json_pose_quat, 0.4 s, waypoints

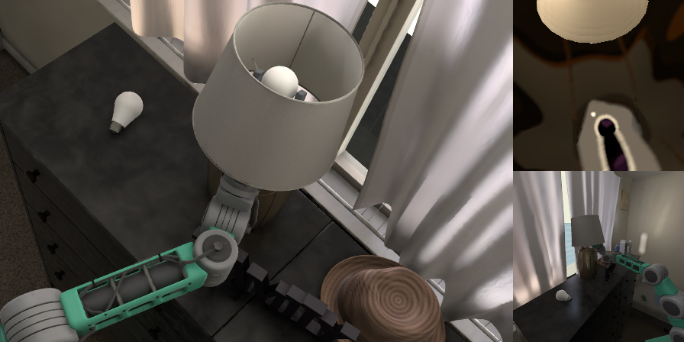R 475 -532 397, 52 -23 82, 54 83 -11, 66. Camera -161 -346 1271, 48 -15 -87, -2 -99 16
{"arm": {"position": [0.475, -0.532, 0.397], "rotation": [0.911, 0.031, 0.297, -0.286], "gripper": 0.066}}

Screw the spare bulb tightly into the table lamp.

{"arm": {"position": [0.475, -0.531, 0.396], "rotation": [0.915, 0.019, 0.298, -0.272], "gripper": 0.056}}
